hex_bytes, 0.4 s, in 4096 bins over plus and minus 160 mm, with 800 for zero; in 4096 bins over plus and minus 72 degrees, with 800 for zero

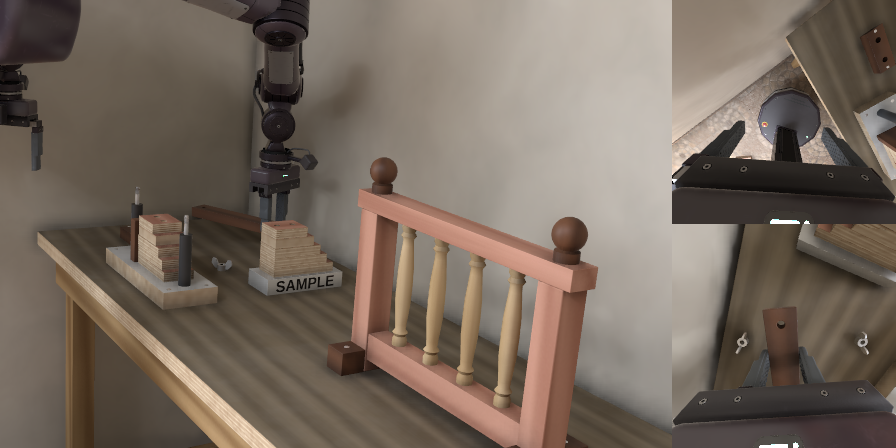R -96 471 1852, 1 100 0, -55 1 -84, 39. L -611 361 1768, 0 100 0, 99 0 -12, 110. Base. Camera 540, 2 24 97, 100 -7 0

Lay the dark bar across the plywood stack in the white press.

75C9BE3F27FC7FC2E7FF2800800800800800800000800800800
